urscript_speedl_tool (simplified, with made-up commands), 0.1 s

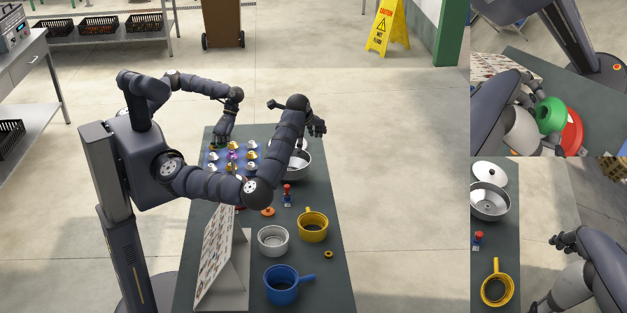R 178 910 1429, -1 100 0, 51 0 86, 96, tips 15 -12 123, 21 106 124, 4 106 125, -13 107 122, -28 104 102. L -143 1114 1767, -5 100 3, 52 0 85, 32, tips 16 -15 111, 16 -79 113, 6 -45 63, -10 -43 56, -22 -42 51. Base. Camera 1336, -4 55 83, 100 7 0

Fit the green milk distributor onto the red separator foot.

right: speedl(in_tool([0.000, 0.000, 0.000, 0.00, 0.00, 0.00]), a=5)
right: rq_move(0)
right: set_thumb([0.000, 0.000, 0.000])
right: set_index([0.000, 0.000, 0.000])
right: set_middle([0.000, 0.000, 0.000])
right: set_ring([0.000, 0.000, 0.000])
right: set_little([0.000, 0.000, 0.000])
left: speedl(in_tool([-0.190, -0.104, -0.061, 0.00, 0.00, 0.00]), a=5)
left: rq_move(212)
left: set_thumb([0.000, 0.000, 0.000])
left: set_index([0.000, 0.000, 0.000])
left: set_middle([0.000, 0.000, 0.000])
left: set_ring([0.000, 0.000, 0.000])
left: set_little([0.000, 0.000, 0.000])
set_base([0.000, 0.000, 0.00])
